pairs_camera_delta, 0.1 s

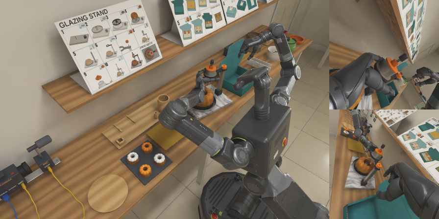R 487 -320 1341, -26 72 65, -96 -11 -27, 33, tips 15 14 124, 15 80 125, 7 44 74, -10 40 66, -21 39 59. L 278 -209 1307, 85 -37 39, 53 59 -61, 96, tips 15 8 124, 24 -102 126, 6 -106 124, -10 -40 66, -21 -39 59. Base. Camera 987, 0 -72 -69

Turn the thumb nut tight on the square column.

R: position x=-58 y=+10 z=-14 rotation rx=+1.3 ry=+2.5 rz=-7.4 grip=-4 thumb thumb_x=+0 thumb_y=+4 thumb_z=+0 index index_x=+0 index_y=-5 index_z=-1 middle middle_x=+0 middle_y=+0 middle_z=+0 ring ring_x=+0 ring_y=+0 ring_z=+0 little little_x=+0 little_y=+0 little_z=+0 | L: position x=+3 y=+3 z=-1 rotation rx=-0.4 ry=+0.3 rz=+0.2 grip=-14 thumb thumb_x=+0 thumb_y=+0 thumb_z=+0 index index_x=+1 index_y=+0 index_z=-1 middle middle_x=-1 middle_y=+17 middle_z=+1 ring ring_x=+0 ring_y=+0 ring_z=+0 little little_x=+1 little_y=+0 little_z=+0 | base forward=+0 left=+0 turn_left=+0.0
